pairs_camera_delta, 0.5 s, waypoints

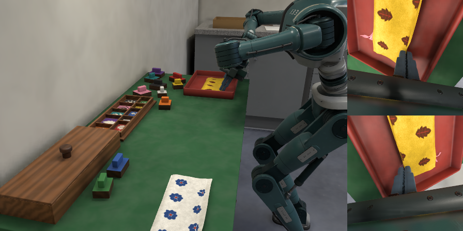R 262 -193 1609, -43 79 44, -87 -49 3, 2. L 218 -121 1448, -42 79 45, 87 48 -3, 2. Base. Camera 490, 0 -92 -40

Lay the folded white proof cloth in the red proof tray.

R: position x=+0 y=-2 z=-1 rotation rx=+0.3 ry=+0.0 rz=+0.0 grip=+9 | L: position x=+1 y=-2 z=-1 rotation rx=+0.0 ry=+0.0 rz=+0.1 grip=+15 | base forward=+0 left=+0 turn_left=+0.0
